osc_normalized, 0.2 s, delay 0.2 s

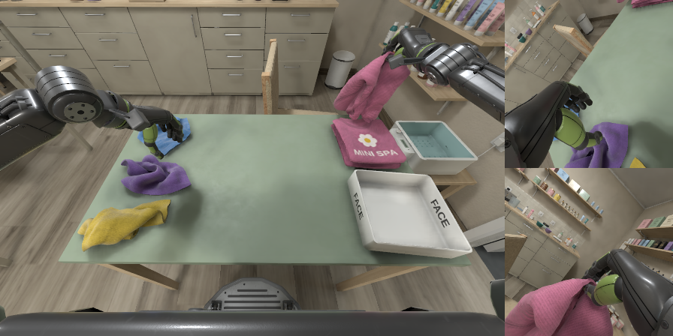R 747 -427 259, 70 -2 -71, 71 -1 70, 0, tips 13 45 122, 21 56 125, 4 58 126, -13 51 122, -28 53 109. L 452 216 161, -1 0 -100, -90 43 1, 51, tips 15 -14 125, 21 -80 125, 4 -80 125, -12 -80 122, -28 -83 109. Base. Head 0 52. Camera 98 -1 520, 61 0 -79, 0 -100 0

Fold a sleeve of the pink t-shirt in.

[-0.093, 0.002, -0.060, 0.000, 0.008, -0.002, 1.00, 0.000, 0.000, 0.000, 0.000, 0.000, 0.000, 0.000, 0.000, 0.000, 0.000, 0.000, 0.000, 0.000, 0.000, 0.000, 0.000, 0.000, 0.000, 0.000, 0.000, 0.000, -0.08, 0.000, 0.000, 0.000, 0.000, 0.000, 0.000, 0.000, 0.000, 0.000, 0.000, 0.000, 0.000, 0.000, 0.000, 0.000, 0.000, 0.000, 0.000, 0.000, 0.000]
